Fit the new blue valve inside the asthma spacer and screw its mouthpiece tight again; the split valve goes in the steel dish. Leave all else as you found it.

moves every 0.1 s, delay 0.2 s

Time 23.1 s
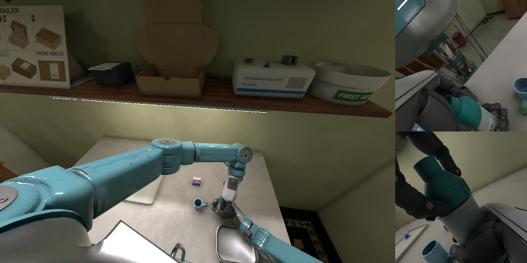C539 R516670315406527519520501598000t516537621i522556622m505545619e579605241 L526648313500600501521499598045t515483624i522423625m504423625e473581318

L500501499500440499500i499524494e440511503
L500500499500441499500
L500500499499445499500t504464489e453510493
L500500499500449499500
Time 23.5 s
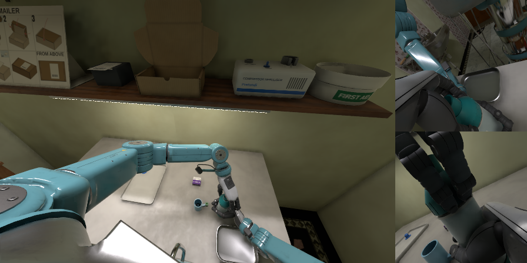C539 R516670315406527519520501598000t516537621i521556623m506545619e578605241 L526648313499600501447499585045t515483624i521423625m504423625e449586322

Ri499487495 L500500499500450499500
L500500499501451499500e480523478
L500501499501449500500
L501501499501445500500
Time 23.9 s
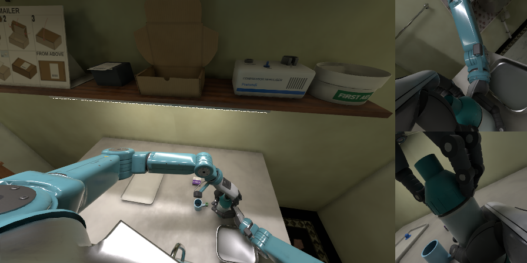C539 R516670315406527519520501598000t516537621i521556622m506544619e578605241 L526648312499600499401500515045t515483624i522423626m504423625e433590318

L501500499501442500500
L500500500501440500500
L500500500501439501500e539530458
L500500500501440501500t506464489i498525494
